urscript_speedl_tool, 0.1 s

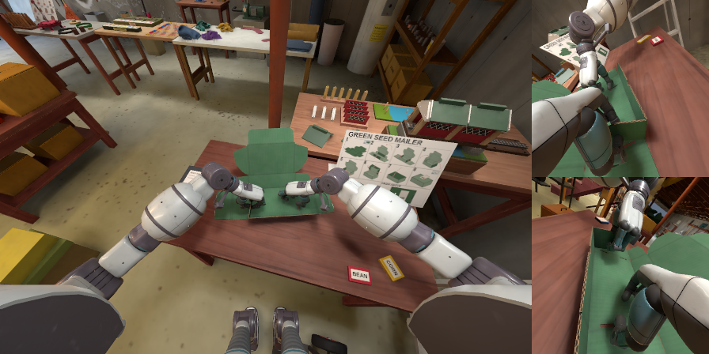R 124 742 397, -4 100 2, -92 -4 40, 17, tips 24 33 133, 25 87 136, 9 55 93. L -55 714 358, -1 100 -2, -99 -1 -16, 0, tips 21 -40 132, 29 -59 131, 8 -56 76. Base. Head 0 54. Camera 745, 0 81 59, 100 0 0

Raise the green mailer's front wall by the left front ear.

speedl(in_tool([0.002, -0.006, -0.012, 0.00, 0.00, 0.00]), a=5) # right
rq_move(217) # right
set_thumb([0.000, 0.000, 0.000]) # right
set_index([0.000, 0.000, 0.000]) # right
set_middle([0.000, 0.000, 0.000]) # right
speedl(in_tool([0.000, 0.000, 0.000, 0.00, 0.00, 0.00]), a=5) # left
rq_move(255) # left
set_thumb([0.000, 0.000, 0.000]) # left
set_index([0.000, 0.000, 0.000]) # left
set_middle([0.000, 0.000, 0.000]) # left
set_base([0.000, 0.000, 0.00])
set_head([0.00, 0.00])
